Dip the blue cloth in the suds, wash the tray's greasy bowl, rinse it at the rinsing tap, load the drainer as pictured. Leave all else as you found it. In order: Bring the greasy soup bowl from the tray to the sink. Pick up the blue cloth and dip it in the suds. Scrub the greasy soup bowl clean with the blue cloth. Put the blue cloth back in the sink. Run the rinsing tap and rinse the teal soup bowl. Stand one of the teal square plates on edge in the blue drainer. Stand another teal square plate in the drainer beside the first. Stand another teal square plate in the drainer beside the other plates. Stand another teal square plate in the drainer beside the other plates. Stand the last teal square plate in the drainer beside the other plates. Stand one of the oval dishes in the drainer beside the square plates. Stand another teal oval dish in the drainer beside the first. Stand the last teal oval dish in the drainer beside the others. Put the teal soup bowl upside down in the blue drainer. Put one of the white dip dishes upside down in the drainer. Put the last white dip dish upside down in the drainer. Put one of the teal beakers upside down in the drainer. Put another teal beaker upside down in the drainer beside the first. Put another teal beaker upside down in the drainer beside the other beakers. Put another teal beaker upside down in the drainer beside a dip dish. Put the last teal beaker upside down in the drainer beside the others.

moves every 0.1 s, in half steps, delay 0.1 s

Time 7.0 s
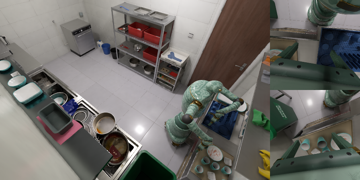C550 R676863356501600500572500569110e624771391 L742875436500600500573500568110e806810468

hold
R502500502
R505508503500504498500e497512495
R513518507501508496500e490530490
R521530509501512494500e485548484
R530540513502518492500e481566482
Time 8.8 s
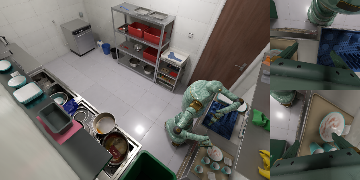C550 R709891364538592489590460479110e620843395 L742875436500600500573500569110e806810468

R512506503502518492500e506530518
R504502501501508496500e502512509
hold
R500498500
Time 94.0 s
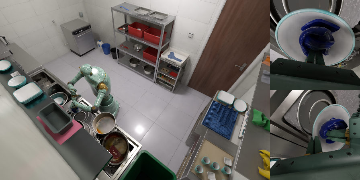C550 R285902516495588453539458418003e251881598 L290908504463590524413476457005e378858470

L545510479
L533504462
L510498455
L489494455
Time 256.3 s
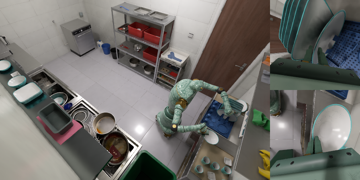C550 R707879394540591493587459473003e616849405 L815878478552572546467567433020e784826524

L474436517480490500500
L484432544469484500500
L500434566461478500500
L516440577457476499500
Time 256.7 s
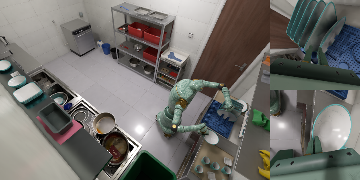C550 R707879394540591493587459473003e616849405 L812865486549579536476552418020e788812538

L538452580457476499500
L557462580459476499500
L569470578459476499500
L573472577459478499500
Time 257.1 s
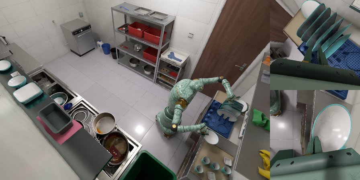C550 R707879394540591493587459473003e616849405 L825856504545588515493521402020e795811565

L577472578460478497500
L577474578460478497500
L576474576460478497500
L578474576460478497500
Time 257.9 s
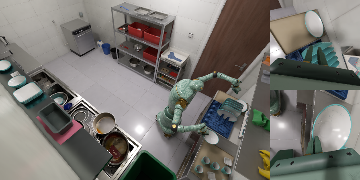C550 R707879395540591493587459473003e616849405 L855850532547586480523466409016e794827602

L552574524468482497500
L547592512468482497500
L545602510468484497500
L543602509468484497500
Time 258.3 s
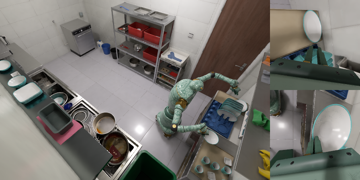C550 R707879394540591493587459473003e616849405 L866868536552579467533445423016e791836609

L543604509468484497500
L543604507468484497500
L545606510468484497500
L543602509470484498500e510528484
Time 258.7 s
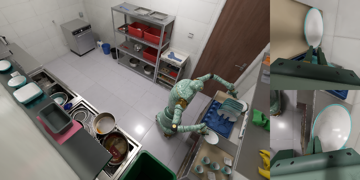C550 R707879394540591493587459473003e616849405 L876890538558569456540429442016e790844610

L541598509470484498500
L538590506472486498500
L529574506478490499500
L520546504486492499500
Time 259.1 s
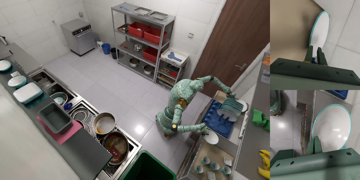C550 R707879394540591493587459473003e616849405 L884908540563559450545419461016e793851605

L508524502
L500508498
hold
hold
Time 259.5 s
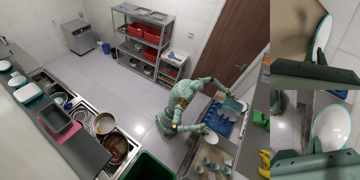C550 R707879394540591493587459473003e616849405 L886912540564558450545418464016e793853604

hold
hold
hold
L498500500
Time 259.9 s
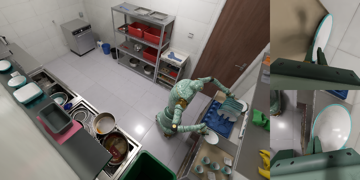C550 R707879394540591493587459473003e616849405 L886912540564558450545418464016e793853603

L498500498
hold
hold
hold
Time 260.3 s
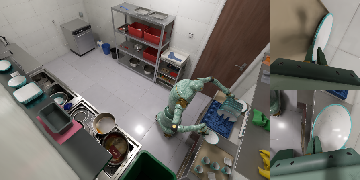C550 R707879394540591493587459473003e616849405 L886912540564558450545418464016e793853603

L502502498
L510508494
L517512485
L525516481500502500500
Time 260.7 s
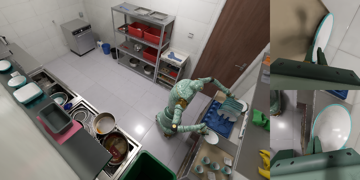C550 R707879394540591493587459473003e616849405 L888914537564558449545418464016e794855600

L524514485
L519510488
L512504490
L510504494
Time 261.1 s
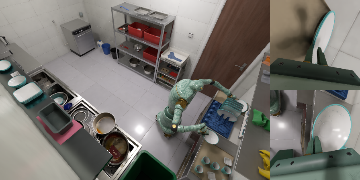C550 R707879395540591493587459473003e616849405 L891915535564558449545418464016e795859594

L507504495
hold
L500504498500500500485
hold
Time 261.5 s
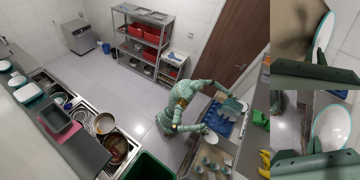C550 R707879395540591493587459473003e616849405 L892916534563558449545418464003e796860593

L502500498
hold
hold
hold
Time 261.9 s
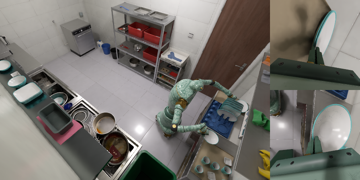C550 R707879395540591493587459473003e616849405 L892916534563558449545418464003e796860592

L498490502503500505500
L493480505508500510500
L486468509514500519500
L481462514519500525500
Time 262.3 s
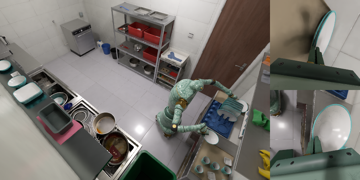C550 R707879394540591493587459473003e616849405 L890911536557568454553427458003e797855593

L473462521523500527500e508452502
L465470527521500525500e502458511
L458482534513500517500e490472535
L455498537e480486553
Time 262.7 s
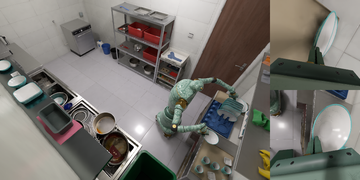C550 R707879394540591493587459473003e616849405 L884906541547580463562440450003e797847596

L460514534495500495500
L470522526487500485500
L480520516487500485500
L488514508488500487517
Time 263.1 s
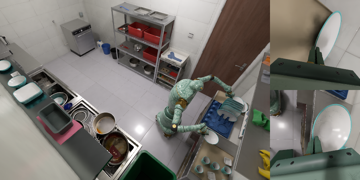C550 R707879395540591493587459473003e616849405 L878910546553574458558432454003e791847608

L493508503
hold
hold
hold
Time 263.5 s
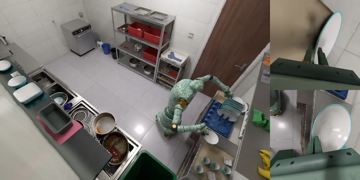C550 R707879394540591493587459473003e616849405 L877911547555571456556430456020e790848610

L499500496
L498502491500496498500
L495504487500492498500
L493506484498490500500
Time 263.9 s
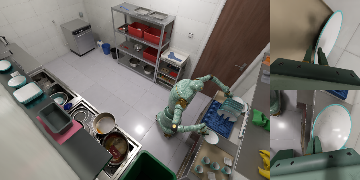C550 R707879394540591493587459473003e616849405 L877912545557571458556429457020e791848609

L494508480498488500500
L494508478500486500500
L492506478500486500500
L494506480498488498500
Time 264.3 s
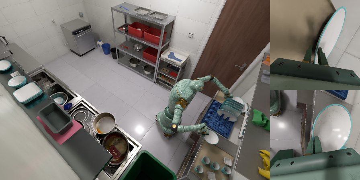C550 R707879394540591493587459473003e616849405 L875914540561570463560429464020e792849607

L495504487498492498500
L498502491500494500500
hold
L498500498
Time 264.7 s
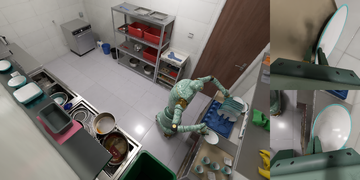C550 R707879394540591493587459473003e616849405 L875914538563570466561428467020e793850605

hold
L498498500498500500480
hold
L500498502
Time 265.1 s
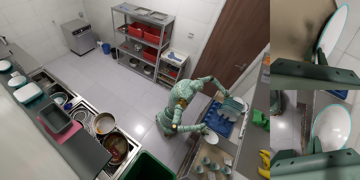C550 R707879394540591493587459473003e616849405 L875914538563569465561428467003e792850605

hold
L500494502
L497482503
L497460503
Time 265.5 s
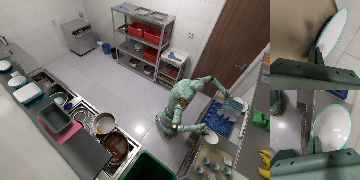C550 R707879394540591493587459473003e616849405 L875913538563569465561428467003e792849606

L498436502
L500428500
L502438498500500498500
L502458498e499482504
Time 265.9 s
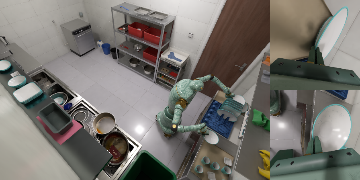C550 R707879395540591493587459473003e616849405 L875900538563570466562429467003e791846608

L500480500
hold
hold
hold
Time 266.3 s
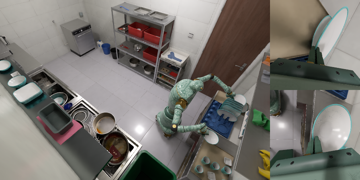C550 R707879395540591493587459473003e616850405 L875898538563570466562429467003e791844609

hold
hold
hold
L502496502
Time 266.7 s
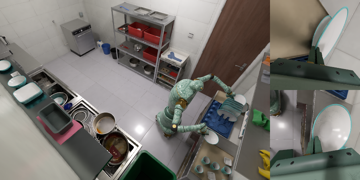C550 R707879394540591493587459473003e616850405 L875898538563570466562429467003e791844609

hold
L500496502498500498500
hold
hold
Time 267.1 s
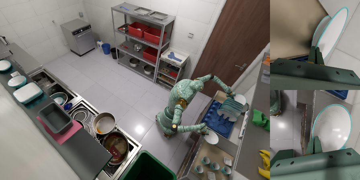C550 R707879394540591493587459473003e616850405 L875898538563570465561428467003e791844609

L500482500507504497500
L502460502513506497500
L502430502521510496500
L503406505528514496500
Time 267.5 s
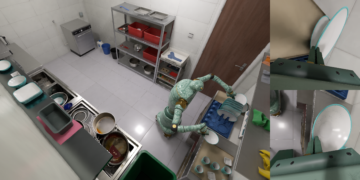C550 R707879395540591493587459473003e616850405 L875888539562573470558432455003e792842608

L505392505532516495500
L505384507536516493500
L505382505536518493500
L505382505536518493500e511454466
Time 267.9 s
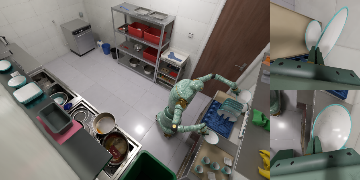C550 R707879394540591493587459473003e616850405 L876867540561577480550443434003e794835603

L507382508537518492500e513446460
L505380505537518492500
L498390500536516493500
L487402493534516493500
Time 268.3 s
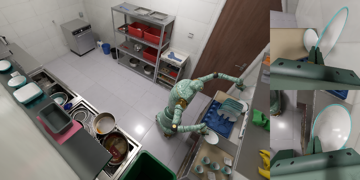C550 R707879394540591493587459473003e616850405 L877841541562578495537465414003e796824594

L466426476532516493500
L443452459530514494500
L424474443530514494500
L412488434529514496500
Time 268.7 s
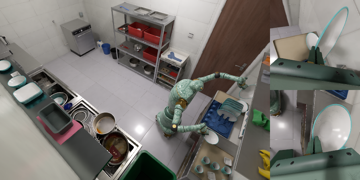C550 R707879395540591493587459473003e616850405 L867832533565576504527482405003e796818588

L408494431528512496500e495464466
L406494431527512498500
L406494431527514498500
L406494431528514496500
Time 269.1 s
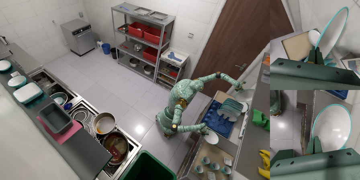C550 R707879394540591493587459473003e616849405 L845831517568572514516504401003e794810580

L408494431528512496500
L408494431528512496500
L406494431526514495500
L406492431525514497500
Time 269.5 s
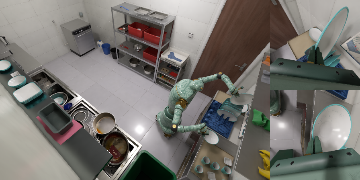C550 R707879394540591493587459473003e616850405 L828830504572567520508522403003e789799565

L406492431527514498500
L408492431528512496500
L410494432526512495500
L414498434526514495500
